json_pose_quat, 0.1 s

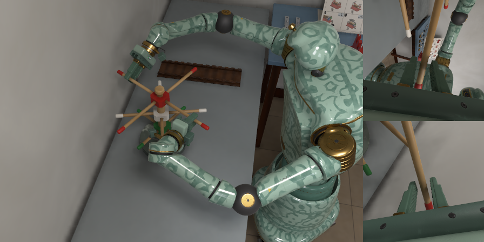R 766 -177 270, 59 64 -50, 34 37 86, 26. L 534 46 271, -53 -81 -26, -18 -19 97, 26. Base. Camera 601 836 1232, -2 -63 -77, -100 4 -1
{"right": {"position": [0.766, -0.177, 0.270], "rotation": [0.180, 0.317, 0.807, 0.465], "gripper": 0.026}, "left": {"position": [0.534, 0.046, 0.271], "rotation": [0.588, 0.755, -0.243, -0.160], "gripper": 0.026}, "base": [0.000, 0.000, 0.000]}

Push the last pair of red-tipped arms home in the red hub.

{"right": {"position": [0.761, -0.182, 0.273]}, "left": {"position": [0.535, 0.047, 0.271], "rotation": [0.587, 0.755, -0.243, -0.161]}, "base": [0.000, 0.000, 0.001]}
